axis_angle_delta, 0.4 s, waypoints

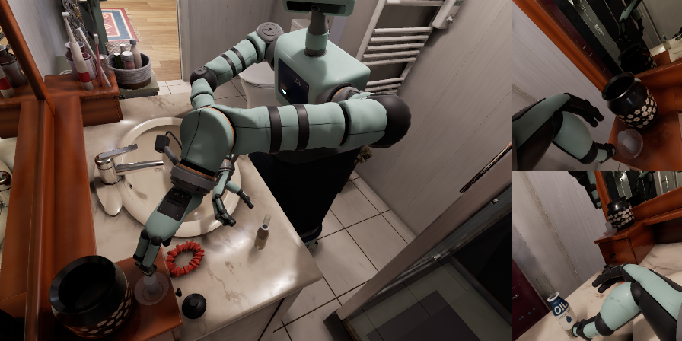R 442 324 76, -39 84 -37, 91 42 0, 58, tips 13 4 105, 20 74 105, 5 75 105. L 648 438 228, 21 7 -98, -67 -72 -20, 36, tips 12 -15 104, 20 -63 105, 6 -64 105. Camera 651 661 632, -40 -58 -71, -89 44 14

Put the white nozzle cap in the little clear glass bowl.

done
